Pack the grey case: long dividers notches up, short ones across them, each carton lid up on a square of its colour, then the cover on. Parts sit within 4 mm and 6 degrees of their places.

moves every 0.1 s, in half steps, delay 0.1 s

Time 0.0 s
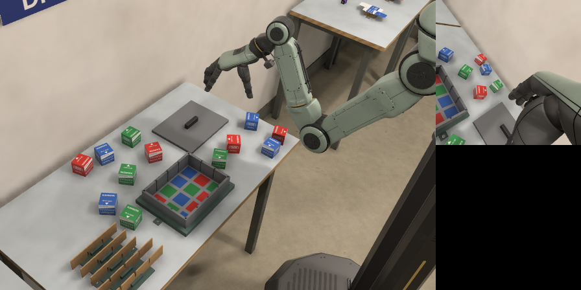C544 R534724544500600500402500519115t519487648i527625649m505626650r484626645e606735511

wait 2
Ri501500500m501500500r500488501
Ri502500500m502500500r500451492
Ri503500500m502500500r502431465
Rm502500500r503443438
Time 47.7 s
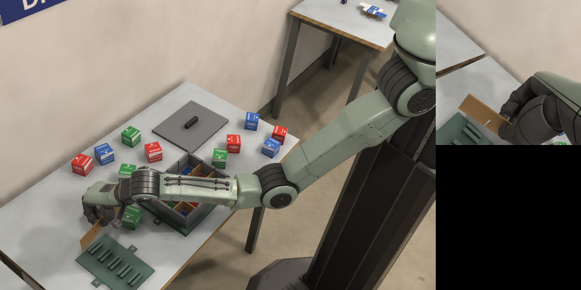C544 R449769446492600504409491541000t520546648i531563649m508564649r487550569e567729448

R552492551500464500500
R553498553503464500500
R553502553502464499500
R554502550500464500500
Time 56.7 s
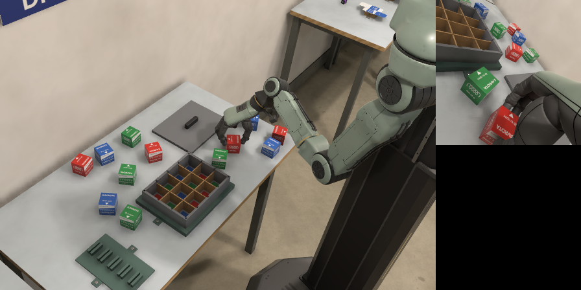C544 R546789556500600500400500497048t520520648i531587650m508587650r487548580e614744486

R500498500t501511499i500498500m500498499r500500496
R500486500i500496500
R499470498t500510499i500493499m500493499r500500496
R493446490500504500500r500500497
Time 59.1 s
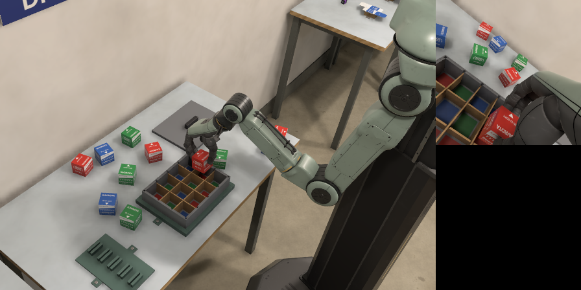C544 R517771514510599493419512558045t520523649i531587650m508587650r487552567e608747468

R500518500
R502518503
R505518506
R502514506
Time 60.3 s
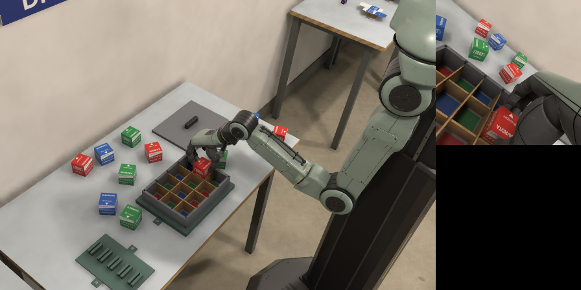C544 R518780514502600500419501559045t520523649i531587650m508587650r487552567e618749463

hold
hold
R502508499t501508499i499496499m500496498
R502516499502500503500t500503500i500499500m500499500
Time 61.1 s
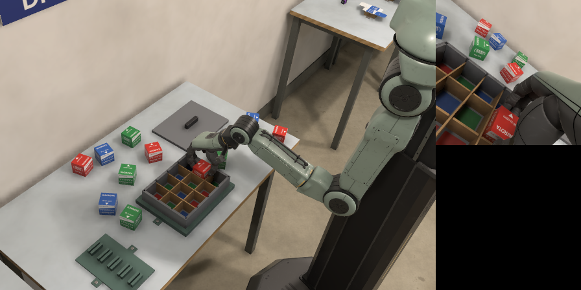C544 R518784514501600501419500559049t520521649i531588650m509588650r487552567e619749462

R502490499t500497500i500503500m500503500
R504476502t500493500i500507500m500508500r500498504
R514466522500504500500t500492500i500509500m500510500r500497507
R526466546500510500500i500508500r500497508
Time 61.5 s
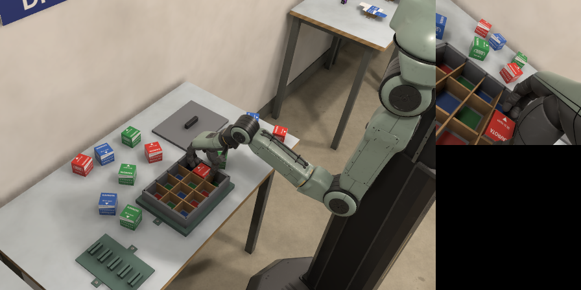C544 R519782514500600501419499559056t520518649i531592650m509592651r487551568e619749462

R538472566500520500500t500498500m500504499r500499507
R546482577500528500500r500500505
R549488581500534500500r500500503
R549492581502536499500r500500502
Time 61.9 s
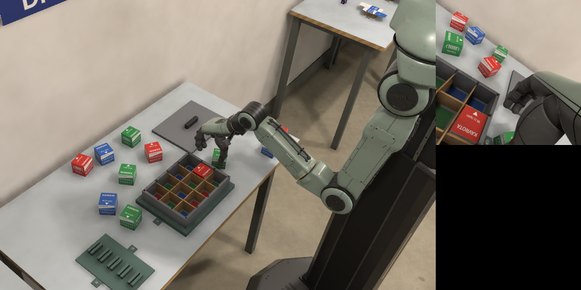C544 R528776530500600501431499572069t520512649i531600650m509600650r487549578e618749465

R549496581502536499500
R549498581500536500500
R548498579500536500500
R548498579502536499500
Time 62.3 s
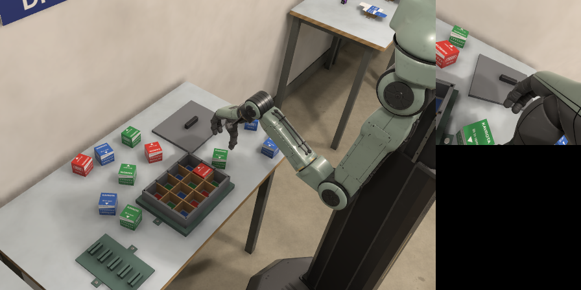C544 R539775547500600500453500588069t520512649i531600650m509600650r487549579e616748469

R549500581502536499500
R547502582502536499500
R547504582502538499500
R549504581502538499500
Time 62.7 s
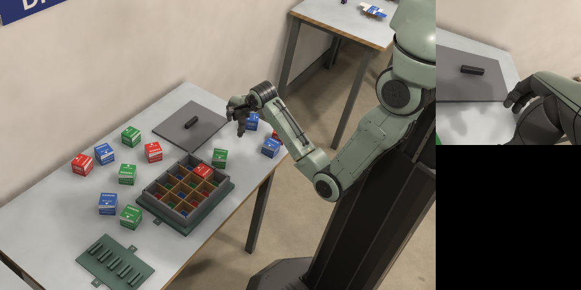C544 R549775565500600500479500598069t520512649i531600650m509600650r487549579e612746476

R549508581500536500500
R548512579500534500500
R545516576502528499500
R538522566502518499500
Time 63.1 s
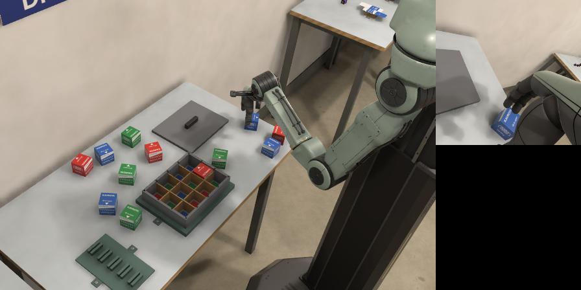C544 R559776581499600499503501600069t520513649i531600650m509600650r487549579e610744483

R526524546502510499500
R514524522
R505514506
hold
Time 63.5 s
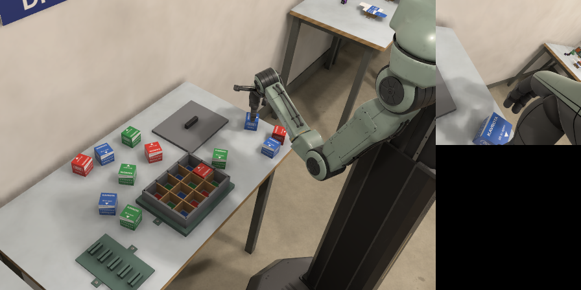C544 R565781591500600499512501599069t520513649i531600650m509600650r487549579e609743489

R498500501
hold
R500502500t500502500i500498500m499498500
R497510500t500505500i500495500m499495500
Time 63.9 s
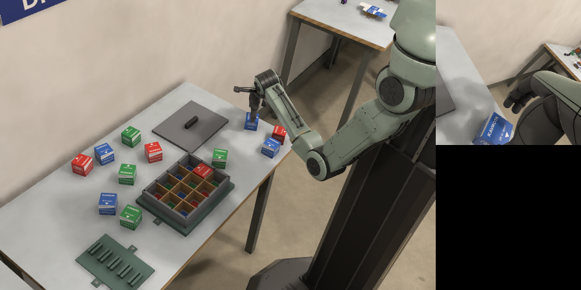C544 R565782592500600500512500599068t520513649i531600650m509600650r487549579e609743488

R497518500m500495500
R497524500t500504500i500495500m500495500
R497528500t500504500i500495500m500495500
R498522501t500504500i500495500m500495500
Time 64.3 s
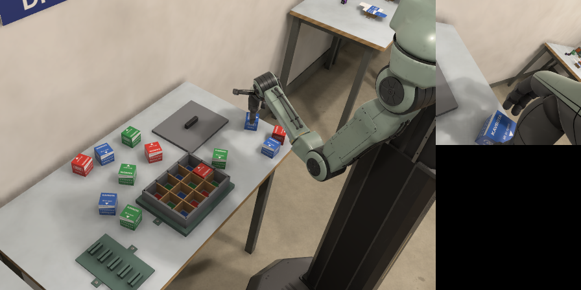C544 R565786592500600500512500599059t520517649i531595650m508595650r487549579e609743488

R500514500t500504500i500495500m500495500
Rt500504500i500494500m500495500
R502504499t500504500i500494500m500495500
R500502500t499500500i500499500m500501500
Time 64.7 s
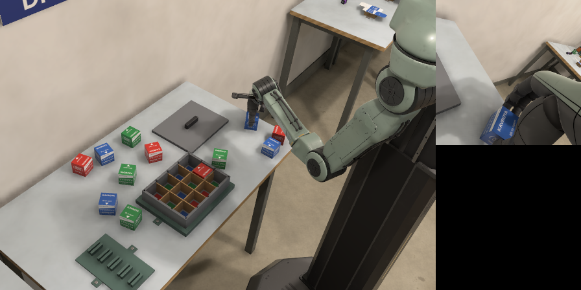C544 R565789592500600500512500599048t520521649i531588650m508588650r487549579e610743488

Rt500505499i499498499m500500499
R499498498t501509499i499497499m500498499r500500497
R499484498t501511498i499495499m500495499
R498466497r500500496
R489444485500496500500i500493499m500495499r500500497
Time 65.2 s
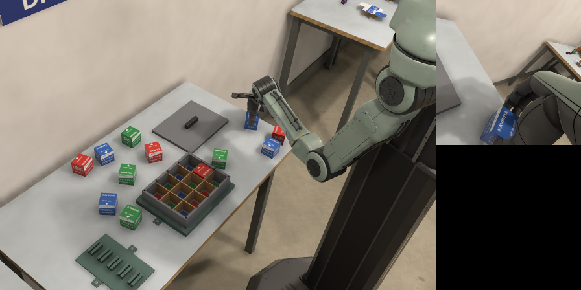C544 R565787591500600500512500599046t520523648i531587650m508588649r487549577e609743488

R476428470500490500500t501510499r500500497
R460432452500480500500r500500497
R450446438500470500500
R444462430499466498500r500501497
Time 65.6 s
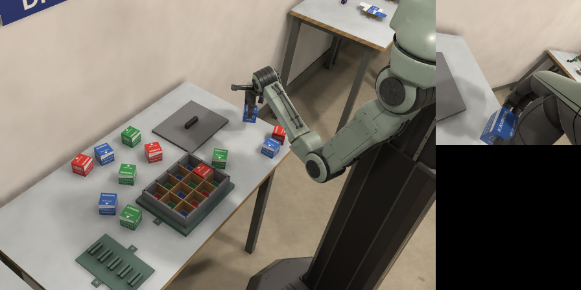C544 R559774585500600501504499600045t520523649i531587650m508587649r487549573e609743486

R440474427497464500500
R439482426498464501500r500501497
R440488425498464501500
R438494424498462501500r500501498
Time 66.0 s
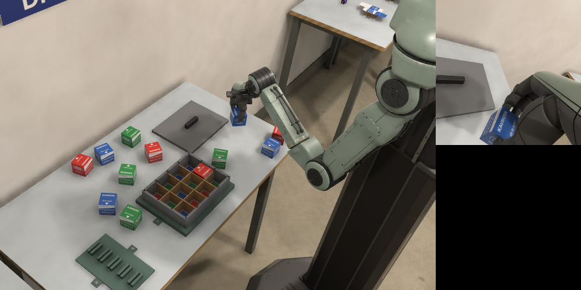C544 R547768569500600501477499597045t520522649i531587650m508587649r487550570e609745480

R438498424498462501500
R438500424498464501500
R438500424498464501500
R438502424498464501500
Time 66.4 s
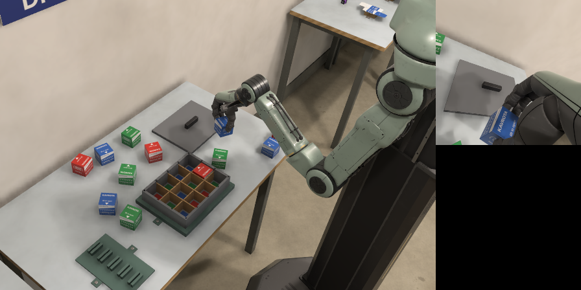C544 R533767553500600501451500587045t520522649i531587650m508587649r487551568e609746475

R440502425498464501500
R439504423498464501500
R438504424498464501500
R441506429498472501500
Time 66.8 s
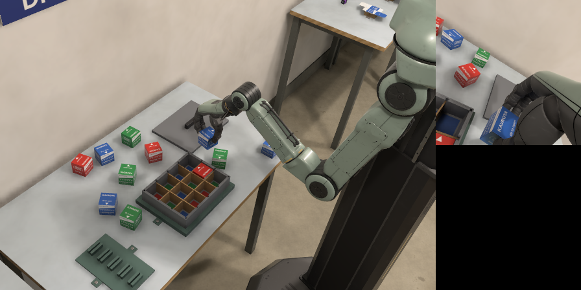C544 R518768534500600501427500568045t520522649i531587650m508587649r487551568e606746472

R449510436498482501500
R461512454498490501500
R477512472
R489508488
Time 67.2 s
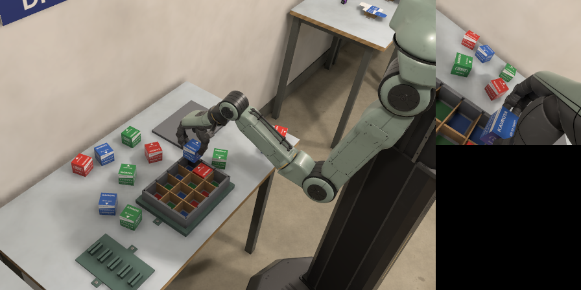C544 R508770522500600500419500559045t520522649i531587650m508587649r487551568e604746470

R498502497500500500500
hold
hold
R502510499
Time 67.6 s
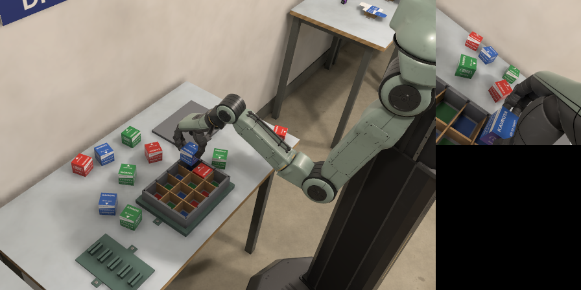C544 R507771521500600500419500558045t520522649i531587650m508587649r487551568e604746470

R502520499
R502522499
R501518502
R499514506
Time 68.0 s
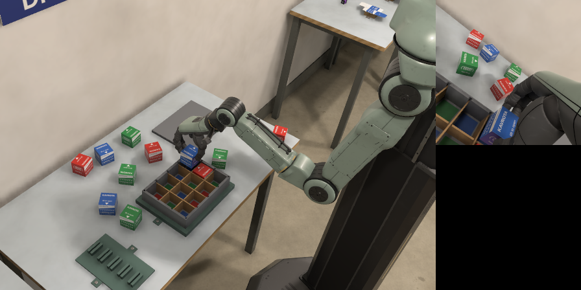C544 R507774521500600500419500558045t520522649i531587650m508587649r487551568e606746469

R498510511
R499510508
R501514502
R500518497503500500500
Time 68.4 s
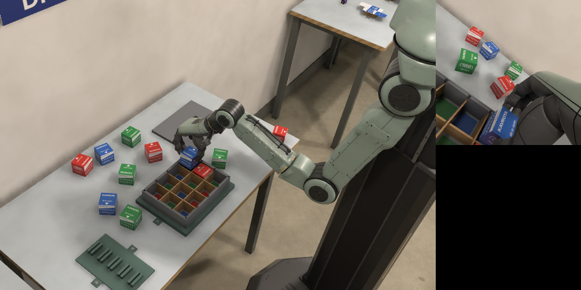C544 R506777522500600500419500558045t520522649i531586650m508587649r487551568e606746469

R500518497
hold
hold
hold
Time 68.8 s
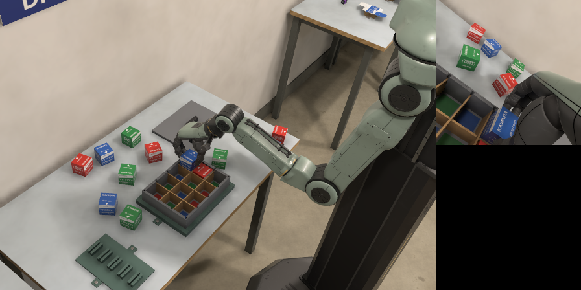C544 R507780522500600501419500558045t520522649i531586650m508587649r487551568e607747469

R502500499
Rt501508499i499496499m500497499
R500502500t500503500i500499500m500499500
R499504498t500499500i500501500m500501500
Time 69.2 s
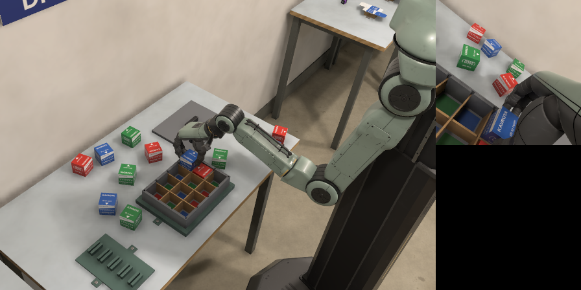C544 R507780522500600501419499558046t520522649i531587650m508587649r487551568e607747468

R499504498
R500504500t500499500i500501500m500501500
Ri500501500m500501500
Rt500497500i500503500m500503500
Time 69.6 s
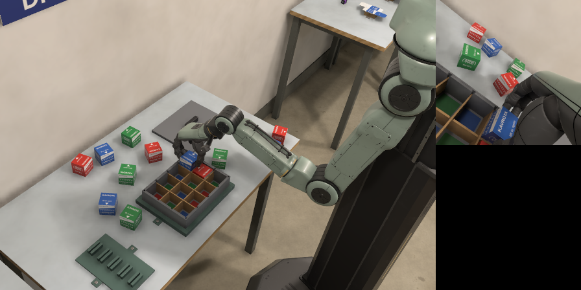C544 R507781522500600501419499558049t520520649i531588650m508589650r487551568e607747468

R502488499t500494500i500507500m500507500r500499503
R507476503500502500500t500492500i500510500m500510500r500499506
R530472518498506501500t500495500r500497508
R559478536498512501500r500499507
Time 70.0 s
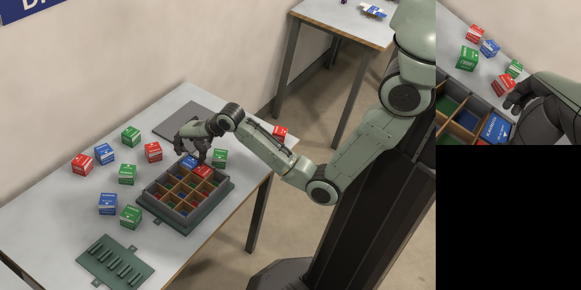C544 R509777523500600501420499560066t520513649i531598650m508598650r487549574e608747469

R574484548498522501500r500499505
R578490550500532503500r500500503
R579496547500536503500
R576498546498538504500
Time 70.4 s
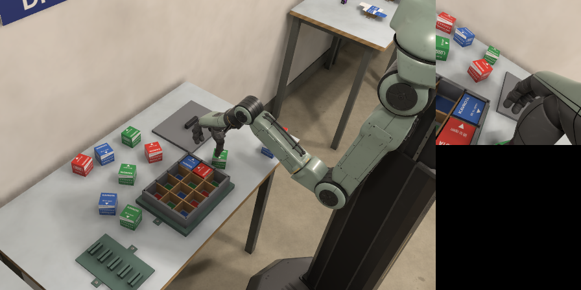C544 R524775532497600500432498573068t520512649i531599650m508599650r487548579e614748467

R574498548498538504500
R576498546500538503500
R576500546500538503500
R576500546500538503500
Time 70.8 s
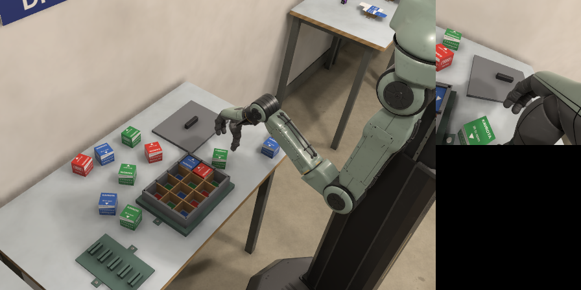C544 R541774543494600500456497590068t520512649i531599650m508599650r487548579e620749464

R576502546500538503500
R574502548500538503500
R574502548500538503500
R576502546500538503500
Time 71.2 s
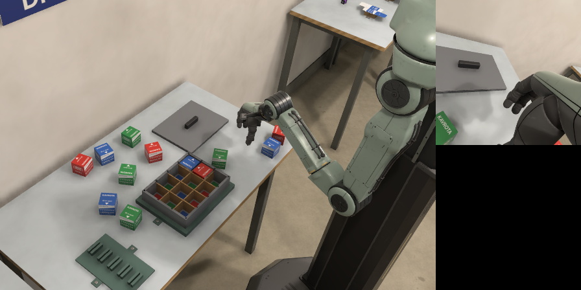C544 R559774554490599501487498599068t520512649i531599650m508599650r487548579e624749462

R576504546498538501500
R576506546498538501500
R574508548500538503500
R574510548500536503500
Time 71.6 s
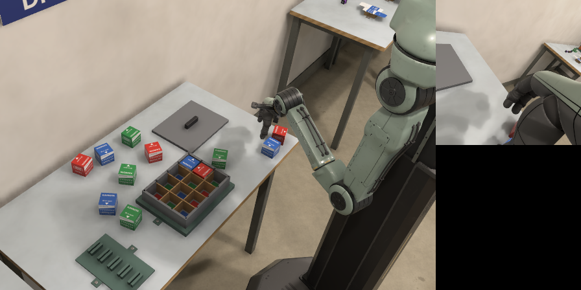C544 R576776564487599503515499599068t520512649i531599650m508599650r487548579e624749463

R574518548500530503500
R571524543500522500500
R550526531502512499500
R526524518
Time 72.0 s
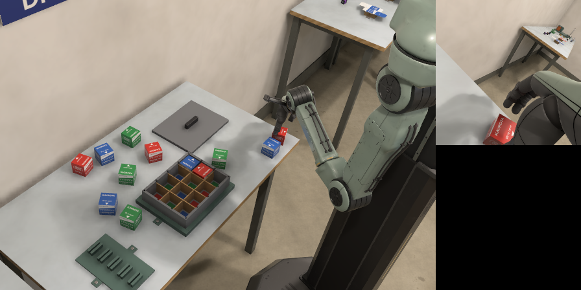C544 R590780573486599504532501595068t520512649i531599650m508599650r487548579e625749465

R510516507
hold
hold
hold
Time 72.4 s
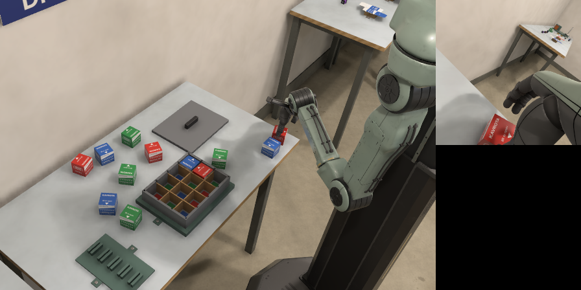C544 R591782574487599505532500595068t520512649i531599650m508599650r487548579e625749464

R499510498t500503500i499496500m500497500
R497520500t500505500i499495500m500495500
R498526501500498500500i500495500
R500526500t500504500i500495500m500495500
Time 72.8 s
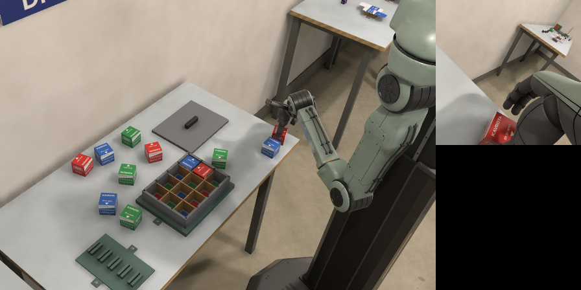C544 R591786574487599505531500595059t520516649i531595650m508595650r487548579e625749464

R502522499t500504500i500495500m500495500
R500514500t500504500i500495500m500495500
R500506500t500504500i500495500m500495500
Rt500504500i500495500m500495500
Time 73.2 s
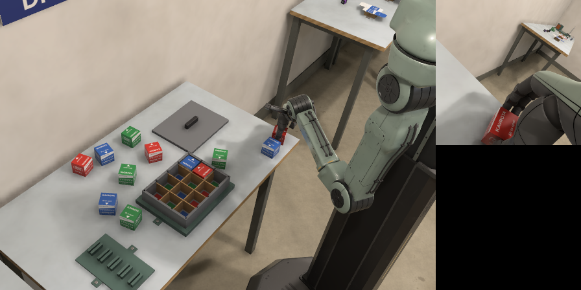C544 R591789574487599504531500595050t520520649i531589650m508590650r487548579e625749463

Rt499500500i500499500m500495500
Rt500503500i500499500m499500500
R500498500t500507499i500497499m500499499r500500499
R499484498t501512498i500495499m500498499r500500496
R498462497m500496499
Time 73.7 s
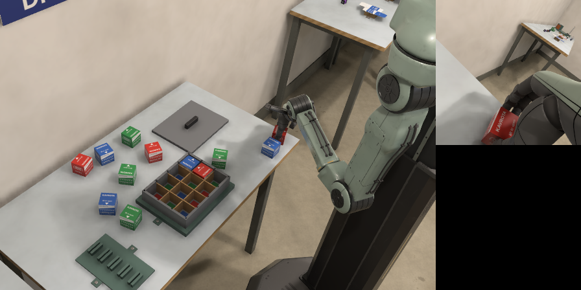C544 R591789574487599504531500595047t520521649i531587650m508588650r487548579e625749463

R491434491t501511498i499493499m500494499r500500496
R481416481r500500497
R465420459498494501500r500500497
R449436440498488501500r500501497
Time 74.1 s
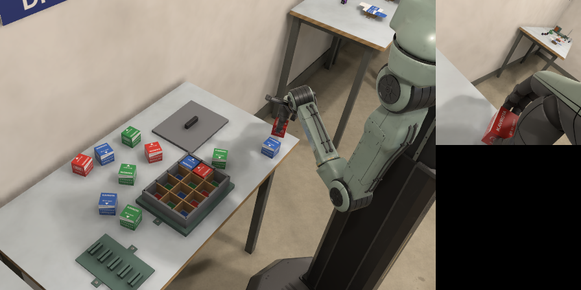C544 R588774571486599505531499595045t520523649i531586650m508587650r487548573e624749464

R441460432498478501500
R438482431497468502500r500501497
R441496432498462504500
R442500434496462505500r500501498
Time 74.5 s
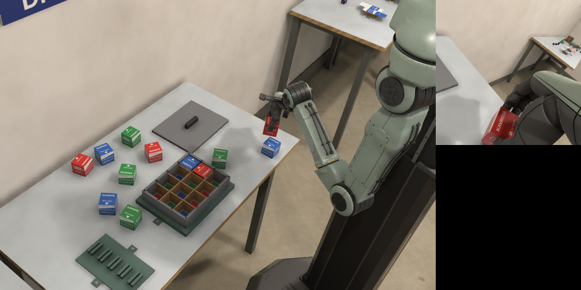C544 R577767558485599502516500599045t520522649i531586650m508587650r487549570e626749461

R442500434496462505500
R440500435498462504500r500502499
R440502435498462504500
R443500435496462505500
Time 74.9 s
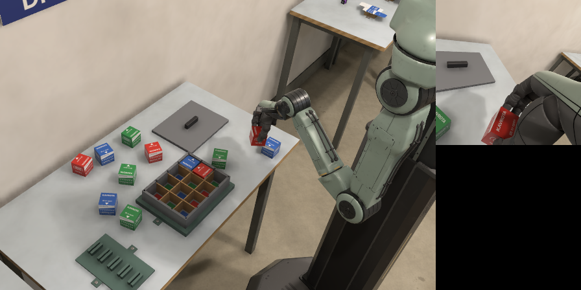C544 R562767541483598496484501599045t520522649i531586650m508587650r487551568e630749455

R443500435496462505500
R440500435497462507500
R440502435497462507500
R442502434498462504500
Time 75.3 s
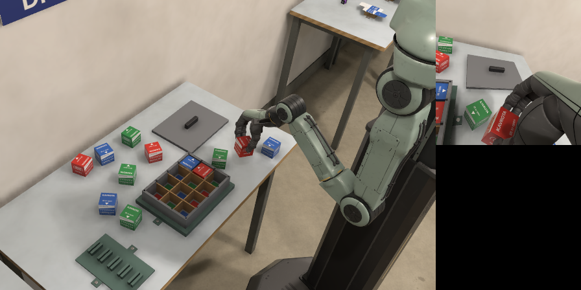C544 R549767527482598490457502590045t520522649i531586650m508587650r487552568e632749454

R440502435498462504500
R440502435496462505500
R440504435496462505500
R439504433497462507500
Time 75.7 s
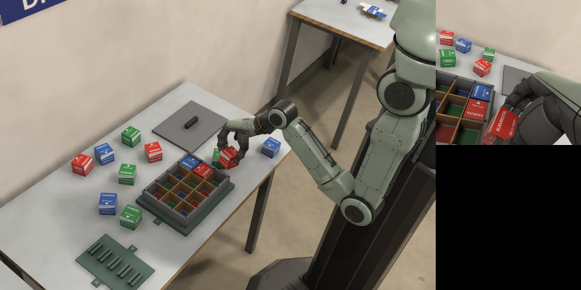C544 R538767514483597484436501577045t520522649i531586650m508587650r487552568e631749455

R439506433498468504500
R443510435498478504500
R456512450498488504500
R473512470
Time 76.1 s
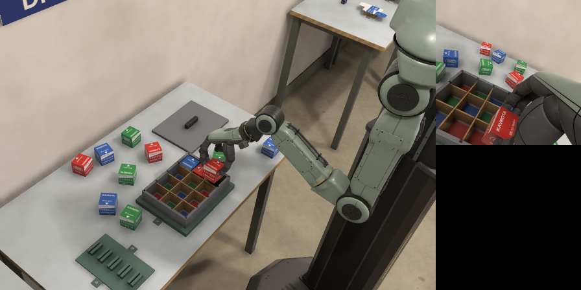C544 R524769498485597480420500559045t520522649i531586650m508587650r487552568e628749457

R488506487
hold
hold
hold
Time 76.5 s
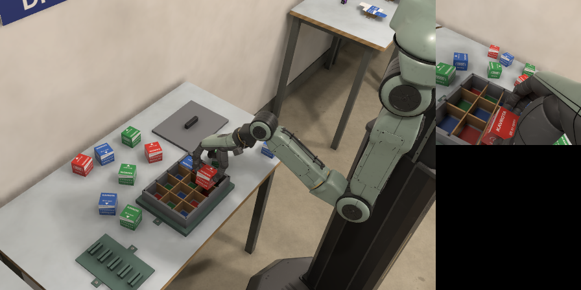C544 R521770496485597479419500559045t520522649i531586650m508587650r487552568e628749457

R499512498503500498500
R498522497506500495500
R499522496506500498500
R502518499
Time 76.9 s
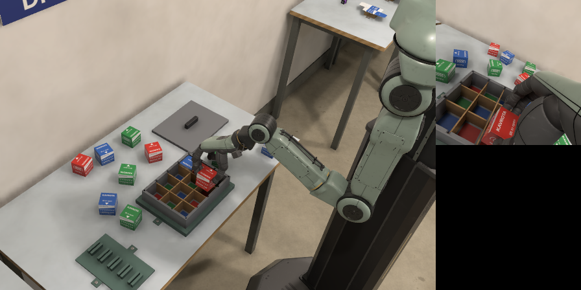C544 R521773495487597482419500559045t520522649i531586650m508587650r487552568e629749457

R503518498
R505516496
R507514500
R507508503502500499500
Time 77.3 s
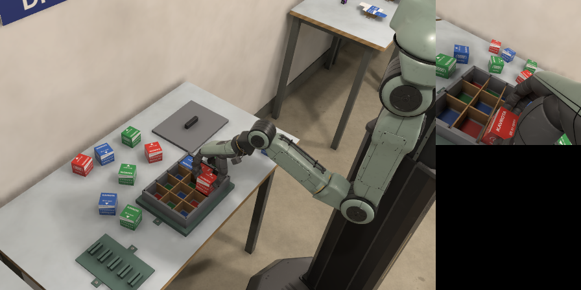C544 R522777495486598483419499559045t520522649i531586650m508587650r487552568e631749456

R503506500503500498500
R499508498505500496500
R495512496510500493500
R493514493513500491500
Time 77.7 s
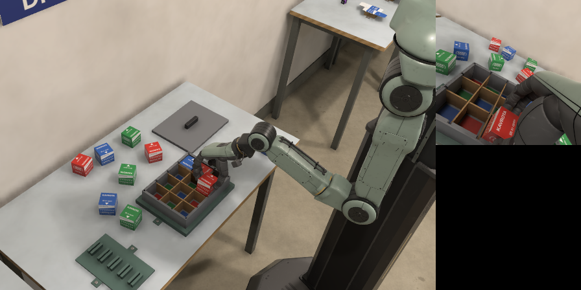C544 R522779495488598486419499559045t520522649i531586650m509587650r487552568e631749456

R494508495
R497502500503500498500
hold
hold
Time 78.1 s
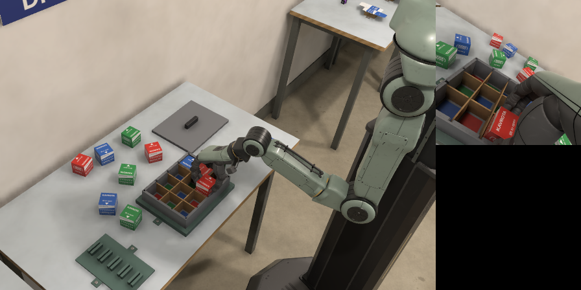C544 R521781495492599491419499559045t520522648i531586650m509587650r487552568e630749456

R499502498502500499500t501508499i500496499m499496498
R499504498503500498500t500503500i500498500m500499500
R499504498t500499500i500501500m500501500
hold
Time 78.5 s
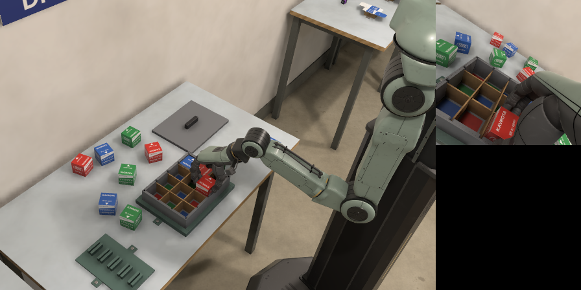C544 R521781494493599492419499559047t520521649i531587650m508587650r487552568e630749457

R500502500i500501500m500501500
R500500500t500499500i500501500m500501500
R500490500t500497500i500503500m500503500
R500478503502500499500t500493500i500508500m500507500r500499503
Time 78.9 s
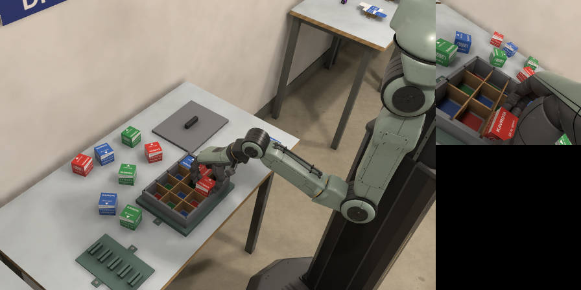C544 R521781494493599492419499559051t520519649i531589650m508589650r487552568e630749457

R505476521502496499500t500491500i500510500m500510500r500499506
R512480543502490499500t500494500i500508500m500508500r500499506
R517486567503480498500t500498500r500499506
R520492579505472496500r500498505
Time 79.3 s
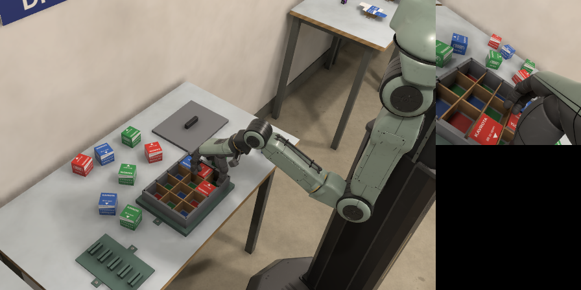C544 R523777501494600493416499554068t520512649i531599650m508599650r487550574e628749457

R523496582505468496500t500501500r500498504
R522498585506468498500
R524504584508468497500r500500501
R523508582508468497500r500500501
